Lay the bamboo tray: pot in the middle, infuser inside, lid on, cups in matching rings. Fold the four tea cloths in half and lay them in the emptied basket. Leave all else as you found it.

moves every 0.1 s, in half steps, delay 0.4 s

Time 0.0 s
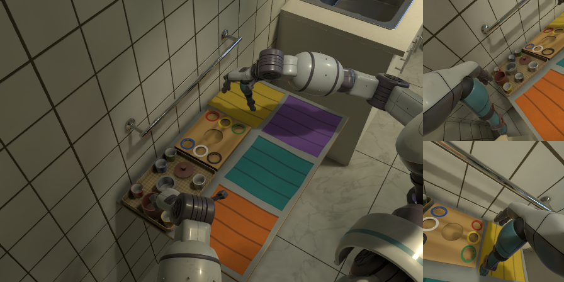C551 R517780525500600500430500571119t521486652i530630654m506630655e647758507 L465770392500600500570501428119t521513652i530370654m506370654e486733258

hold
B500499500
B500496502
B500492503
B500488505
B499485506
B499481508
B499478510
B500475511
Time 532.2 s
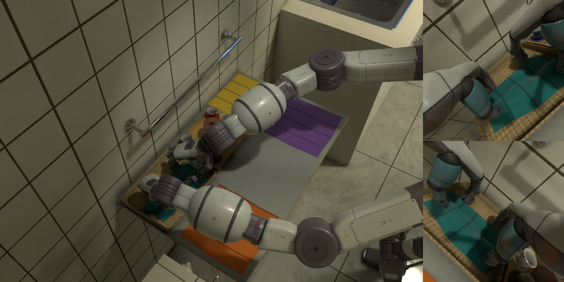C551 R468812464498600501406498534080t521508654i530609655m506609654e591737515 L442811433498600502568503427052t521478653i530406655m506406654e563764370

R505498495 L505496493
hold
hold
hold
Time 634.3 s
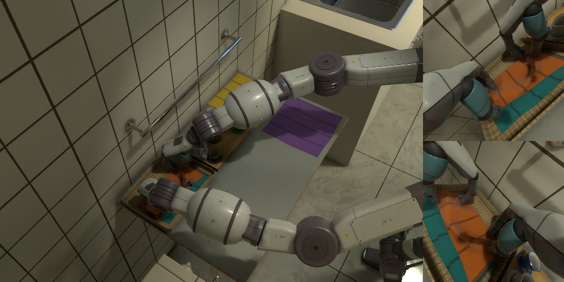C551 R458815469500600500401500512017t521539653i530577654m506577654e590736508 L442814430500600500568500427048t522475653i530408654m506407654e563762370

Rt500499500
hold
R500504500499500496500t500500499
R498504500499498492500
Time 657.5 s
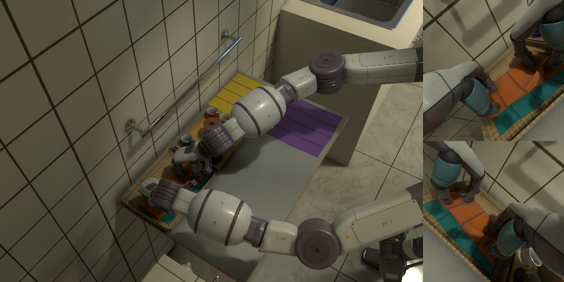C551 R469815461501600500406501534032t522531653i530584655m506584655e590737512 L442813430498600502568502427031t521468653i530416654m506416654e563764369

Lt501502500
Rm500501500
R498504500t499498500i500502500m500503500 Lt501504500i500499500m500498500
R496504501t499497500 L498506500
Rt499497499i500503500m500503500 L496504501t501506500i500498500m500497500
R494504503t500496499i500504500m500504500 L496504503
L498506502t500506500i500497500m500498500
R494502503t500495500i500506500m500505500 L498506502
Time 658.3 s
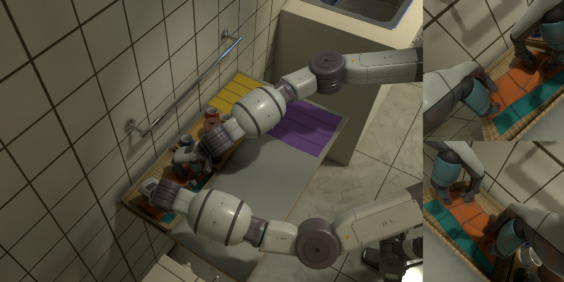C551 R469815461501600499406501534032t521532654i530584655m506585654e590737511 L442813430498600501568502427032t521468653i530416654m506416654e563764369

R494502503t500494500i500506500m500505500 L496504503t500506500i500497500m500497500
R494504503t500494500i500507500m500506500 Lt500506501
Rt500494501i501507501m500506501 L498506502t500506501i500497500m500497500
R496502501t500495500m500505501 L498506502t500505501
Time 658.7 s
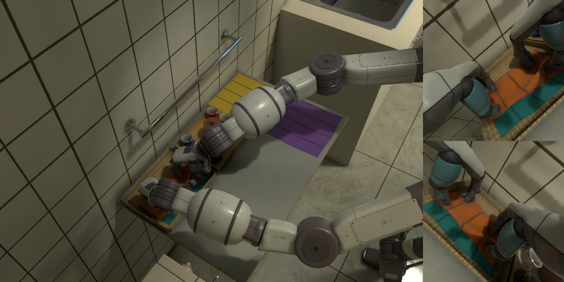C551 R468815461501600499406501534038t521528653i530587654m506588654e590737511 L441814431498600502568502427039t522472653i530413654m506413654e563764370

R494504501t500497500m500504501 L498506502
Rt500501500i500503500
R498504500t501504500i499499499m500501500 L498506500t500502500
Rt501508500i499495499m500498500
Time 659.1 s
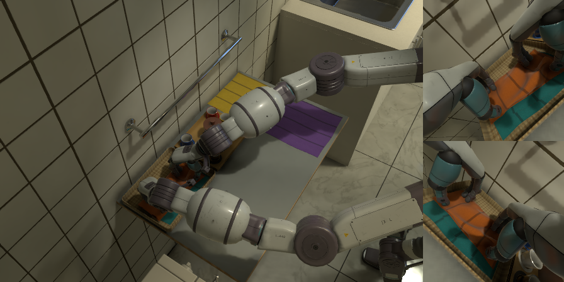C551 R467815461501600499406501534051t521522653i530593655m506594654e590737510 L441813431499600502568502427045t522476653i530410654m506410654e563763371

Rt501510499i500493499m500497500 Lt500501500i500499500
Rt500509499m500497500 Lt500495499i500502500m500501500
Ri500496500m500497500 L500506500500500500500t500490499i500504500m500502500
Rt500502500m500497500 Lt500488498i500506499m500503499
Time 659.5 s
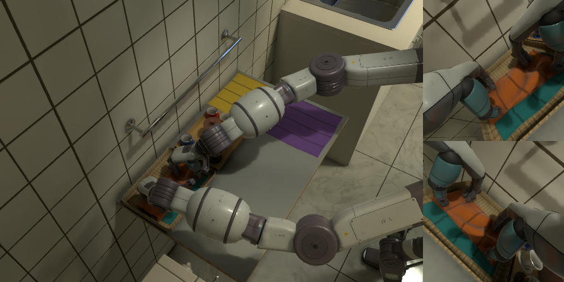C551 R467815462501600500406501534052t521522653i530594654m506595654e590737509 L441813431499600501568502427048t522477653i530409654m506409654e562763371

Rt500501500i500497500m500497500 Lt501490499
Rt500502500i500497500m500497500 Lt501492499i500504499m500503499
Rt500501500 Lt500497500i500502500m500502500
Rt500502500i500498500m500498500 Lt500497500i500502500
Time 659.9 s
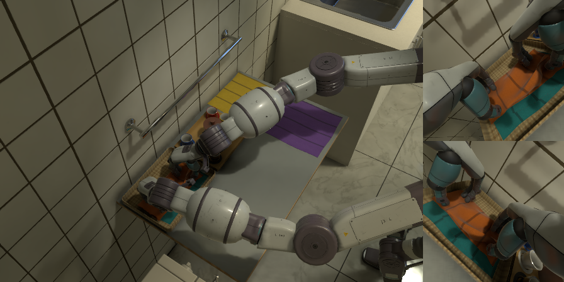C551 R466816462501600500406501534038t522532652i530588654m506592654e590737509 L441814431499600501568502427041t521473653i530412654m506411654e562763372

Ri500498500m500498500 Li500502501m500502501
Rt500502500 Lt500497500i500502500m500502500
Lm500503500
Ri500498500m500498500 Lt500497500i500502500m500503500
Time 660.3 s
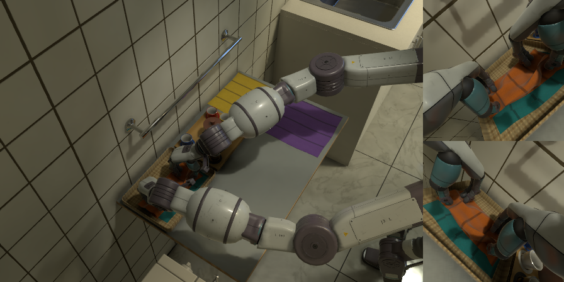C551 R466816462501600500406501534034t522533652i530586654m506589654e590737509 L441814431499600501568502427030t522465652i530416653m506413653e562763372

Ri500499500 Lt500499500i500501500
Rt500499500 Lt500501500
hold
Rt500498500 Li500499500
Ri500501500 Lt500501501i500499501
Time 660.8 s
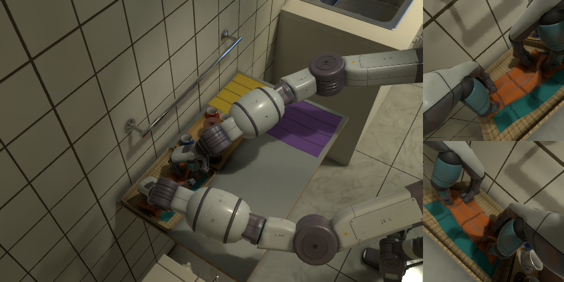C551 R466816462501600500406501534031t522534652i530584654m506587654e590737509 L441814431499600501568502427025t522463652i530418654m506417654e562763372

Rm500500501 Lt500502501i500498501m500499501
Lt500506501i500495501m500496501
Rt500499501 Lt500510500i500493500m500493500
R500504498 Lt500510501i500493500m500493500
Lt500509501i500495500
Lt500508501
R500504500
Lt501504500i500501500m500501500
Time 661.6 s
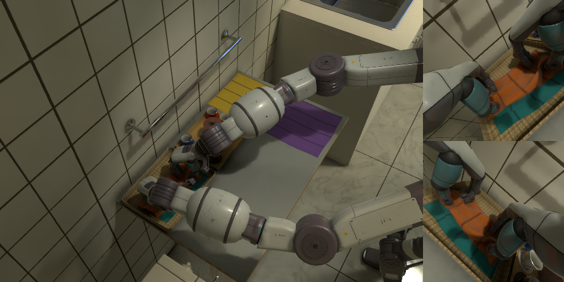C551 R467816462501600500406501534033t522532653i530584654m506586654e590737509 L441814432498600501568502427034t521468653i530414655m506414655e562763372

Lt501505500i500499500m500499500
R502504498 Lt501504500i500501500
Rt500499500m500501500 Lt501505500i500499500m500498500
Rt500496500i500504501m500503500 Li500499500
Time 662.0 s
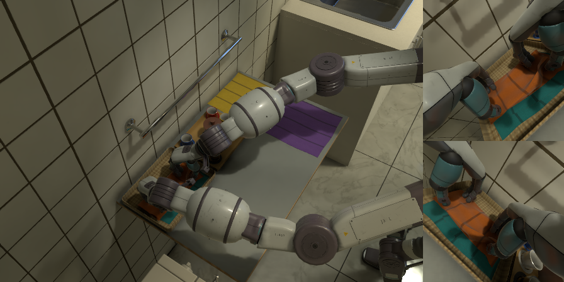C551 R467816462501600500406501534033t522532653i530584654m506586654e590737509 L441813432499600501568502427046t521475653i530409655m506409654e562763372

R500504500t500492500i500508501m500506500
Rt500492500i500508500m500506500 Lt501502501
Rt500493500i500508500m500506501 Lt501501501
Ri500506500
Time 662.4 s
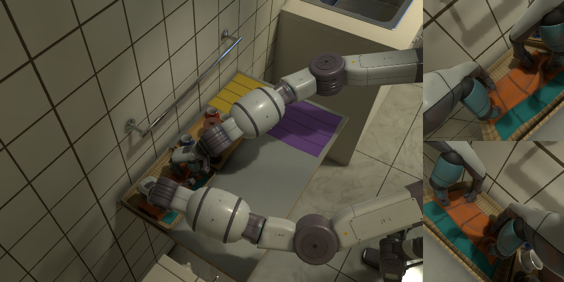C551 R467816461501600500406501534034t522531653i530585654m506587654e590737510 L441813432499600501568502427049t521478653i530409655m506408655e562763372

Rt500498500i500505500m500504501 Lt501500500
Rt499500500i500503500m500503500 Lt500501500i500499500m500499500
Rt500499500i500503500m500504500
R500504502 Lt500501500
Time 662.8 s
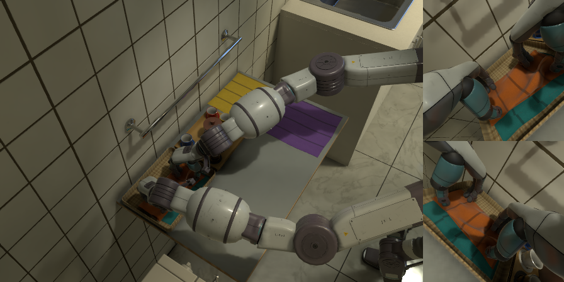C551 R467816461501600500406501534048t521523653i530592654m506592654e590737510 L441813431499600501568502427050t522479653i530408655m506408655e562763372

Rt500498500i500503500m500504501 Lt500503500i500498500m500498500
R500504502t500497500 Li500498500
hold
Rt500497500i500502501m500503501 Lt500502500
R498502500500498498500t500497500i500502501m500504501 L500502498t500505500i500497500m500497500
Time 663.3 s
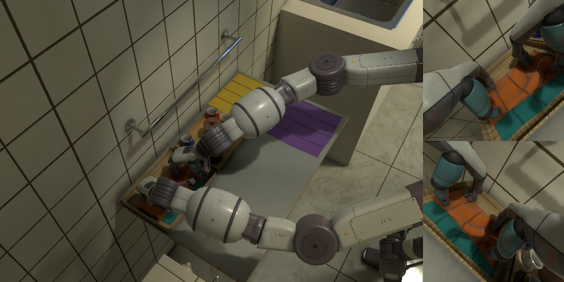C551 R467816461501600500406501534052t521522653i530596654m506595654e590737510 L441813431499600501568502427051t522478653i530407655m506407655e562763372

R498500500497496496500 L500498498t500503500i500499500m499500500
R498496500497494496500t500498500i500503500m499505501 L502488498t500506500i500497500m500497500
R498494502497490494500t501500500 L502478500t500506500i500496500m500496500
R498492500499490494500i500500499m500502500 L499472494t500503500
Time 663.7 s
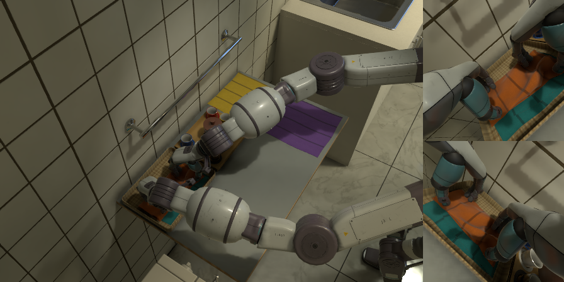C551 R468815461501600500406501534056t521520653i530597655m506596654e590737510 L441813432499600501568502427054t521479653i530405655m506405655e562763372

R500492500499492496500t500501500i500498500m500499500 L498472486498502498500t501500500
R500494498497494496500i500498500m501497499 L495474479498504498500t500498500
R500496500497496496500 L493472477500506498500
L493474479500506498500
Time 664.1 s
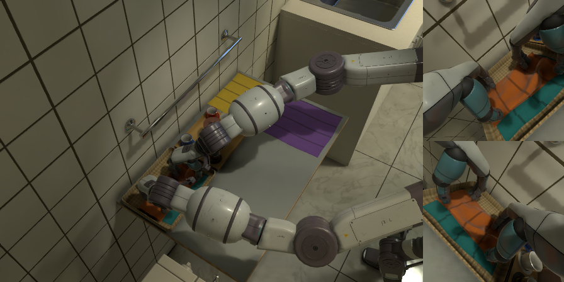C551 R467814461504600498404505528061t521518653i530600655m505601655e590737510 L441810431498600501568502427064t521486653i530401655m506401655e562763370

R500500500500498500500m500499500 L496478484498504498500
R500500500 L499488490
hold
hold
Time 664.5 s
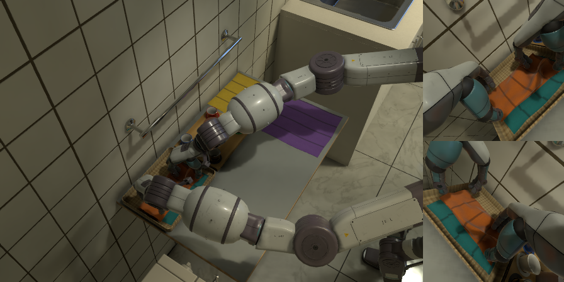C551 R467813460507600498403507524058t521519653i530598655m506598654e590736510 L440804427499600501566501425064t521484653i530400655m506400655e561759369

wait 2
R502486500t500497500i500502500m500502500 L502496500
R504466499 L506490497
R516446496500502500500m500502500 L517482493
R533436493500504502500 L535476489
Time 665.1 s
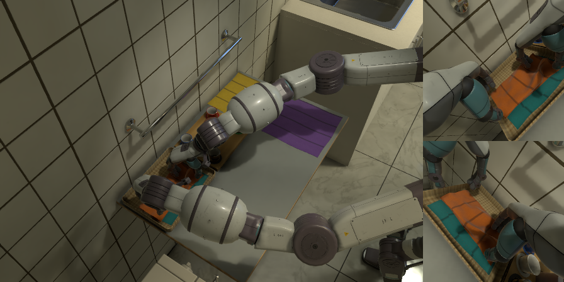C551 R467813460507600498403507524058t521519653i530598655m506597654e590736510 L439802425500600500565500424064t521484653i530400655m506400655e560757369

R557442487503506504500 L556474482500498500500
R577456485503510504500 L572476479502494500500
R587468485503512504500 L582478482502494498500e544524415
R590474491503512504500 L585480487502496498500
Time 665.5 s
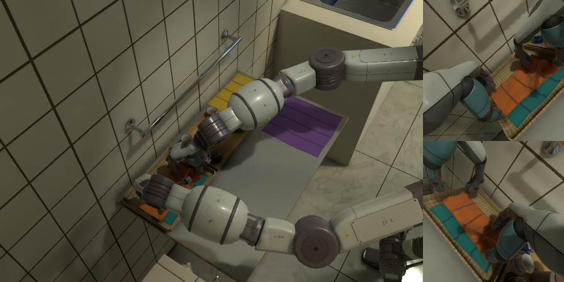C551 R469807460507600498403507524062t521517653i530599655m506599654e590733514 L441800424500600499565500424064t521484653i530400655m506400655e561758366

R590482505502508502500 L587486501502496498500
R588492519500506498500 L589492515
R587498529500504498500e532504568 L589496527502498498500
R586500534 L586500532
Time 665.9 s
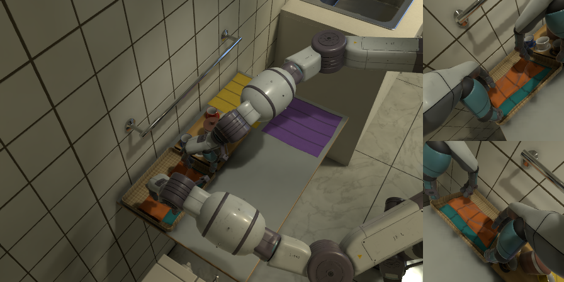C551 R484796457502600499405502531063t521516653i530599655m506600654e593727529 L455794421499600499567500426064t521484653i530400655m506400655e569763350

R586502536500502498500 L586502534
R584502536 L586500534500498498500
R584502534501504496500 L588500535
R584502536 L586500536
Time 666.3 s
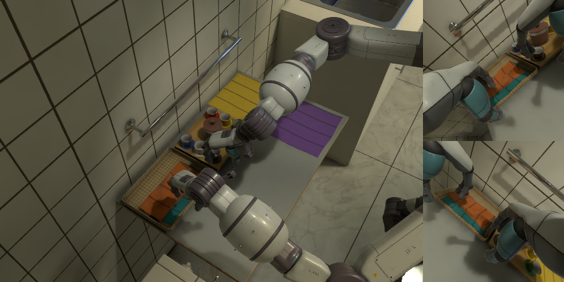C551 R502794461500600500407500536063t521516653i530599655m506600654e599725543 L474792423499600500569501428064t521484653i530400655m506400655e578768337

R585502538502502498500 L586500534502498498500
R585502540500502498500 L584500536
R581504544500502498500 L579502545
R577506553 L575504556
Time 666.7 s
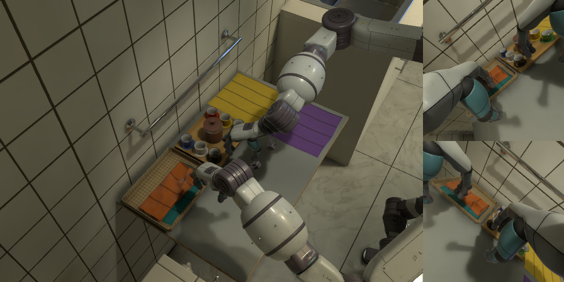C551 R521793469499600500407500537063t521516653i530599655m506600654e607725557 L493792431499600500570501428064t521484653i530400655m506400655e584771332

R568508563 L568506563
R563506568 L563506568
R563508569 L561506570
R563508569 L563504569
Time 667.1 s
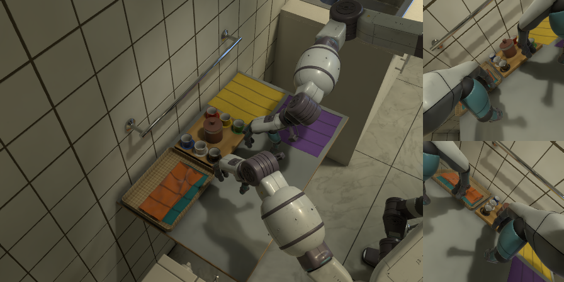C551 R538793477499600500408499539063t521516653i530599655m506600654e616725570 L511792439499600501571501429064t521484653i530400655m506400655e588774329

R561508570 L563504569
R561506570 L561506570
R561506570 L561506570e490524554
R561506570 L561506570
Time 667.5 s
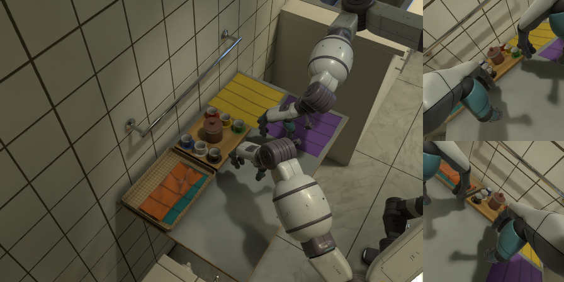C551 R552795491499600500408500539063t521516653i530599655m506600654e631725584 L525794454500600501571501429064t521484653i530400655m506400655e588780337

R561506570 L561506570
R561506570e597488540 L561506570
R561508568e598486536 L563506569
R561508568e601490529 L563506568
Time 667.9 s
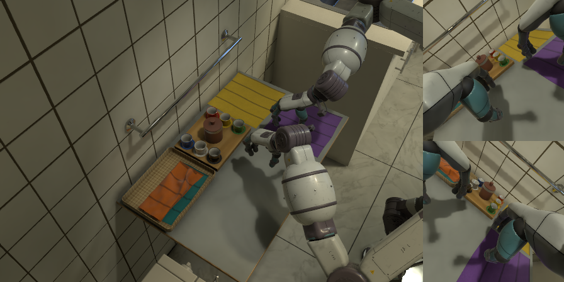C551 R566796507500600500408500539063t521516653i530599655m506600654e649724596 L538795469500600501571501429064t521484653i530400655m506400655e586786348

R561512570e607492527 L561510570
R559516568e606492521 L557516568
R552526565 L552526565
R543532558 L543532558
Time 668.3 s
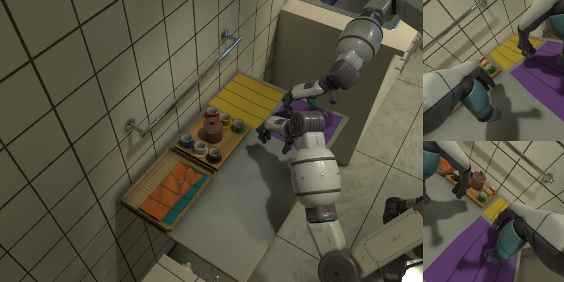C551 R579798522500600500408500539063t521516653i530599655m506600654e670722605 L551796484500600501571501429064t521484653i530400655m506400655e585791362

R535534547 L535534547
R526526537 L526528537
R518520526 L516518524
R511512517 L511512517
